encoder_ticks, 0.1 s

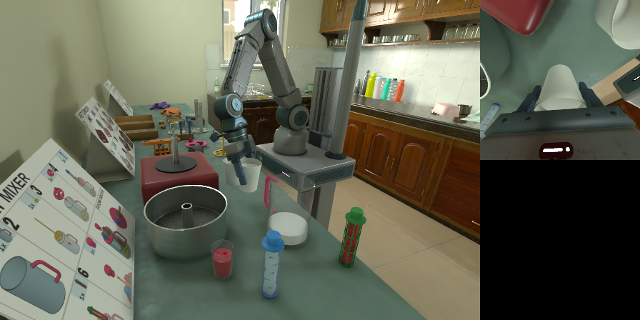R joints 1 24 31 118 10 43 73, 408 238 99, -19 27 -94, -80 -60 -1, 75. Torso joints 505. Base. Camera 769 861 447, -43 -82 -38, -89 46 1
2063,2327,2397,3396,2166,2541,2877,75,505,0,0,2048

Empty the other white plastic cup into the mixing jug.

2061,2292,2403,3324,2166,2652,2879,70,505,0,0,2048
